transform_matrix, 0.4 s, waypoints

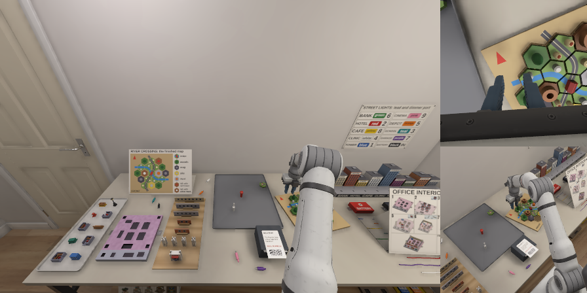R 649 -265 95, -1 -1 -100, -8 -100 1, 27. Base. Camera 14 150 770, 87 0 -50, 0 -100 0
matrix: 0.996 -0.084 -0.006 0.649 -0.084 -0.996 -0.006 -0.265 -0.005 0.006 -1.000 0.095; gripper: 0.027
base: 0.000 0.000 0.000

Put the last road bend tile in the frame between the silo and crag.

matrix: 0.966 0.257 0.001 0.766 0.257 -0.966 -0.003 -0.158 0.000 0.003 -1.000 0.069
